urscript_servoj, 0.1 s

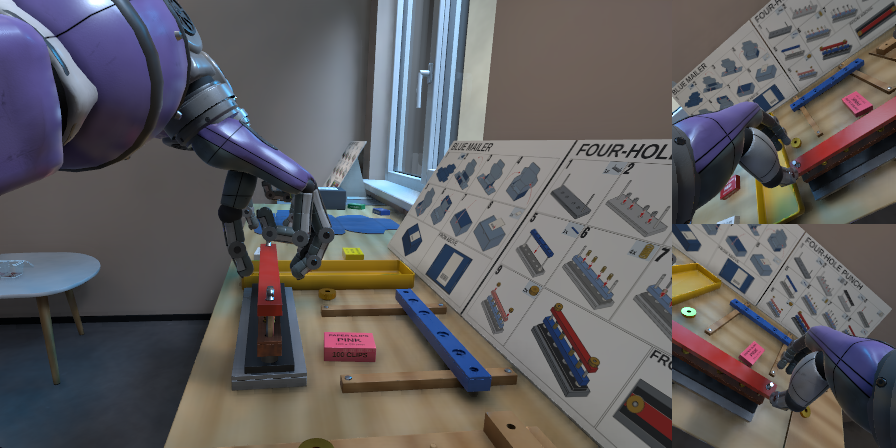R joints 96 47 -61 136 45 -101 74, 461 -119 131, 0 0 -100, 100 -1 0, 35, tips 15 22 124, 24 72 125, 6 72 125, -10 40 67. L joints 107 49 -73 135 48 -94 78, 466 112 130, 1 0 -100, -100 2 -1, 35, tips 15 -22 124, 23 -72 125, 6 -72 125, -10 -40 66. Torso joints 325. Base. Camera 448 -521 247, 18 97 -19, 98 -18 4
servoj([1.6750, 0.8205, -1.0669, 2.3785, 0.7870, -1.7636, 1.2888]) # right
rq_move(161) # right
set_thumb([0.015, 0.022, 0.124]) # right
set_index([0.024, 0.072, 0.125]) # right
set_middle([0.006, 0.072, 0.125]) # right
set_ring([-0.010, 0.040, 0.067]) # right
servoj([1.8613, 0.8524, -1.2770, 2.3572, 0.8385, -1.6402, 1.3598]) # left
rq_move(162) # left
set_thumb([0.015, -0.022, 0.124]) # left
set_index([0.023, -0.072, 0.125]) # left
set_middle([0.006, -0.072, 0.125]) # left
set_ring([-0.010, -0.040, 0.066]) # left
set_torso([0.325])
set_base([0.000, 0.000, 0.0000])

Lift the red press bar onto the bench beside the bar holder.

servoj([1.6601, 0.8037, -1.0850, 2.3775, 0.7551, -1.7685, 1.3053]) # right
rq_move(162) # right
set_thumb([0.015, 0.023, 0.124]) # right
set_index([0.024, 0.071, 0.125]) # right
servoj([1.8477, 0.8494, -1.2830, 2.3614, 0.8300, -1.6464, 1.3751]) # left
set_ring([-0.010, -0.040, 0.065]) # left
set_base([0.000, 0.000, 0.0001])
